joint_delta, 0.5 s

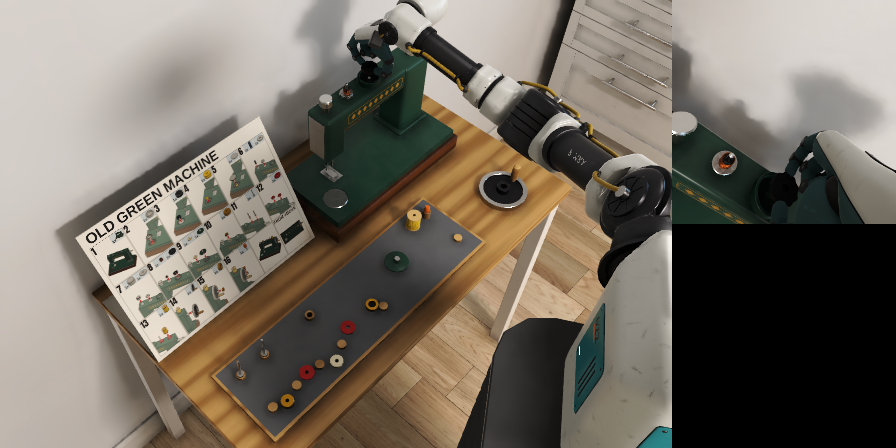R joints 33 56 56 43 -63 2, 464 -715 276, 0 1 -100, 86 -51 0, 17, tips 16 25 107, 17 68 108, 7 45 63, -10 43 56, -22 41 51. Torso joints 427. Base. Camera 261 391 1222, 15 -59 -80, -97 -24 0

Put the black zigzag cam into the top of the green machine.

R501496497493505500485t501503498i501495499m500500500r500500500l501499501 B500500500
